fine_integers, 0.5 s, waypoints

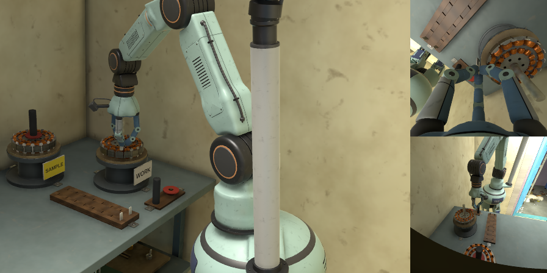R 338 -328 181, 0 1 -100, -12 -99 -1, 1, tips 0 -7 146, 6 5 145, -10 6 147. Base. Camera 6 1157 806, 5 -93 -37, -99 -8 7
33790,-32838,18051,-31282,1911,-31,135,0,-688,14587,622,456,14481,-1000,554,14663,0,0,0

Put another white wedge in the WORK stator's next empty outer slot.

34002,-35849,17971,-31191,3439,14,0,0,22,14191,-2,-348,14016,-993,541,14665,-2,2,0
